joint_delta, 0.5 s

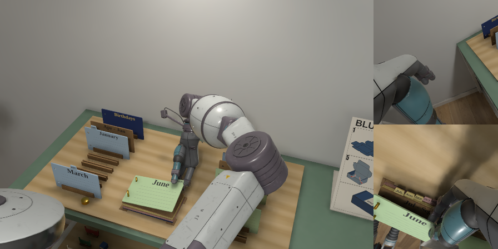R joints 147 30 -126 75 137 -109 48, 681 -193 76, -98 11 -19, 17 -22 -96, 7, tips 21 43 153, 34 70 155, 9 71 154. L joints 86 73 -9 113 76 -101 25, 632 493 242, 0 0 -100, -100 0 0, 119, tips 21 13 152, 30 -130 154, 6 -130 154. Torso joints 278. Base. Camera -190 -407 985, 78 16 -61, 21 -98 1

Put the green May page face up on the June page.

R541587567647350645568507t501497500i500505500m500504500 L504500499500500498500500 T498 B500500500
